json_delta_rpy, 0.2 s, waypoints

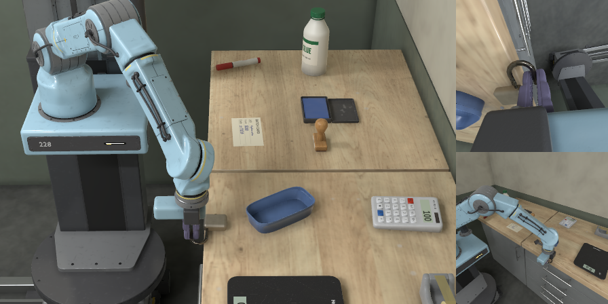R 577 348 12, 1 0 -100, 0 -100 0, 7. Camera 1714 416 1051, -81 0 -59, 1 100 -1

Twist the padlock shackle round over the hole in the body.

{"arm": {"position": {"x": 0.0, "y": 0.1, "z": 0.3}, "grip": 0.11}}
